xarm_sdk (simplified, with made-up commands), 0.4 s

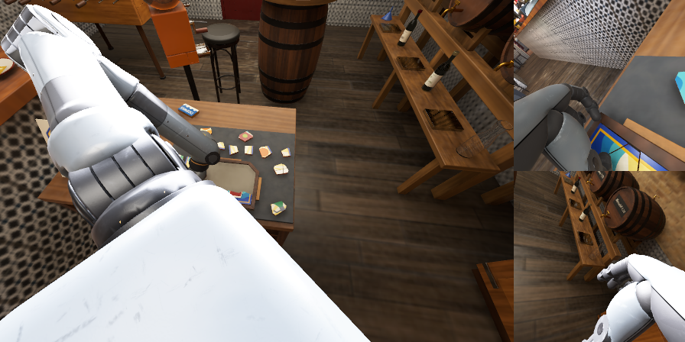R 560 -232 1346, 0 0 -100, 100 0 0, 96, tips 17 -13 122, 29 106 123, 6 107 125, -18 107 121. L 138 449 856, -1 0 -100, 97 24 -1, 27, tips 17 -16 108, 27 -76 109, 6 -43 68, -13 -42 60. Base. Head 47 57. Camera 97 51 1513, 37 40 -84, 73 -68 0
right.set_servo_cartesian([560.2, -231.7, 1345.8, -180.0, 0.0, 90.0])
right.set_gripper_position(850)
right.move_thumb(16.8, -12.7, 121.9)
right.move_index(29.1, 106.0, 123.5)
right.move_middle(5.6, 107.0, 124.6)
right.move_ring(-18.0, 106.8, 121.1)
left.set_servo_cartesian([137.7, 449.4, 855.9, -179.4, -0.4, 103.7])
left.set_gripper_position(239)
left.move_thumb(17.4, -16.2, 107.7)
left.move_index(26.7, -76.4, 109.2)
left.move_middle(5.6, -43.1, 68.5)
left.move_ring(-13.4, -41.7, 59.8)
base.move(0.0, 0.0, 0.0)
head.move(47.2, 57.4)

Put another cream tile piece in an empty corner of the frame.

right.set_servo_cartesian([560.2, -231.9, 1345.8, -180.0, 0.0, 90.0])
left.set_servo_cartesian([137.6, 449.4, 877.5, -179.4, -0.4, 103.7])
left.set_gripper_position(240)
left.move_thumb(17.5, -16.3, 107.7)
left.move_index(26.4, -76.1, 109.2)
left.move_middle(5.6, -43.6, 73.9)
left.move_ring(-13.3, -40.6, 66.1)
base.move(0.3, 0.1, 0.0)
head.move(47.1, 57.4)
